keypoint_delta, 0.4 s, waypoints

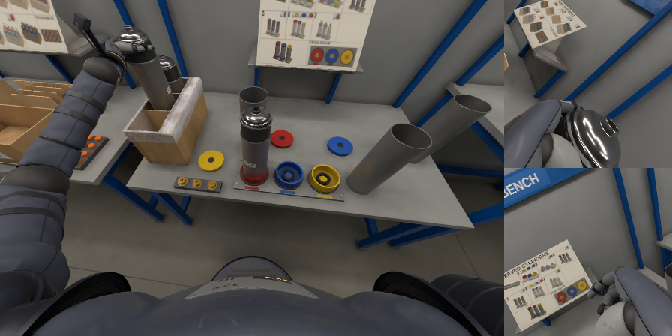R 362 34 376, -61 50 61, 71 0 71, 38, tips 15 10 125, 15 83 125, 6 44 74, -10 40 66, -22 39 60. L -389 229 681, 49 10 86, 87 -1 -50, 90, tips 10 6 123, 20 -99 123, 3 -99 125, -12 -101 122, -29 -106 101. Base. Head 0 55. Camera 1345, 0 82 57, 100 0 0

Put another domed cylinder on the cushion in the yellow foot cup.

R501500497497499498504499504t500500500i500499500m500500500r500500499l500500500 L504390496488503505516501491t508451498i500532501m501512500r500506501l501502502 B500500500
